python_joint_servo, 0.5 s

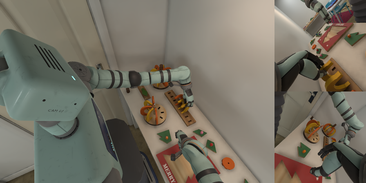R joints 57 51 -84 113 66 -42 23, 358 -67 152, 0 0 -100, 34 94 0, 42, tips 13 12 105, 18 66 105, 3 67 105. L joints 48 16 -21 46 95 -93 -51, 535 115 125, 0 0 -100, 0 100 0, 5, tips 13 -30 104, 20 -48 105, 5 -48 105. Torso joints 415. Base. Camera 132 -233 936, 17 57 -80, 91 -41 -10
right.servo_j([0.987, 0.891, -1.459, 1.978, 1.153, -0.731, 0.405])
right.gripper.move(0.042)
right.move_thumb(0.013, 0.012, 0.105)
right.move_index(0.018, 0.066, 0.105)
right.move_middle(0.003, 0.067, 0.105)
left.servo_j([0.836, 0.273, -0.362, 0.800, 1.655, -1.627, -0.896])
left.gripper.move(0.005)
left.move_thumb(0.013, -0.030, 0.104)
left.move_index(0.020, -0.048, 0.105)
left.move_middle(0.005, -0.048, 0.105)
torso.move(0.415)
base.move(0.000, 0.000, 0.000)

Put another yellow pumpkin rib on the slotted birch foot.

left.servo_j([0.788, 0.331, -0.381, 1.000, 1.793, -1.844, -0.820])
left.gripper.move(0.000)
left.move_thumb(0.014, -0.042, 0.100)
left.move_index(0.019, -0.043, 0.103)
left.move_middle(0.005, -0.042, 0.102)
